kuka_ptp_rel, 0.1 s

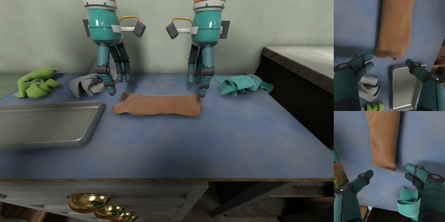R joints 82 35 -72 78 91 -91 58, 469 -83 888, -19 -1 -98, 98 1 -19, 71, tips 0 -45 146, 12 44 146, -12 43 147. L joints 106 41 -114 81 122 -65 46, 475 129 890, -18 0 -98, -98 1 18, 71, tips 0 45 145, 12 -43 146, -12 -43 146. Torso joints 487. Base. Head 0 43. Camera 191 0 1049, 73 0 -68, 0 -100 0

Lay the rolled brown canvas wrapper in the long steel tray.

R: PTP_REL {A1 -0.29, A2 1.67, A3 -0.27, A4 5.15, A5 -2.34, A6 1.30, A7 3.58}
R: GRIP(71.5)
L: PTP_REL {A1 1.69, A2 1.39, A3 -1.36, A4 4.95, A5 -3.31, A6 3.56, A7 4.16}
L: GRIP(71.8)
